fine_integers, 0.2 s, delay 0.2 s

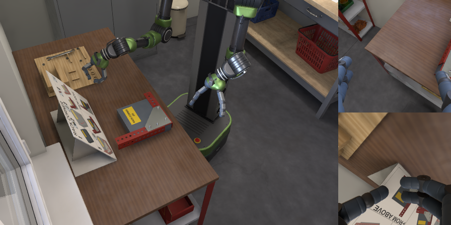R 650 -264 103, 57 -4 -82, -45 82 -36, 16, tips 0 -17 129, 12 16 131, -12 16 131. L 511 337 214, 62 16 -77, 12 -99 -11, 126, tips 0 75 145, 12 -74 147, -12 -74 147. Base. Camera 1380 768 1229, -54 -39 -74, -63 78 4
65029,-26438,10323,-7573,24412,-2921,1584,0,-1700,12937,1152,1600,13092,-1152,1589,13086,51099,33711,21428,-28223,-1202,-10077,12610,0,7518,14543,1152,-7408,14653,-1152,-7408,14653,0,0,0

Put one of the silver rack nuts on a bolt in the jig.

65108,-26549,10243,-7574,24421,-2893,1563,0,-1722,12948,1151,1603,13102,-1151,1577,13093,51183,33580,21420,-28225,-1203,-10029,12610,0,7520,14542,1152,-7410,14652,-1151,-7410,14652,3172,-2838,-18
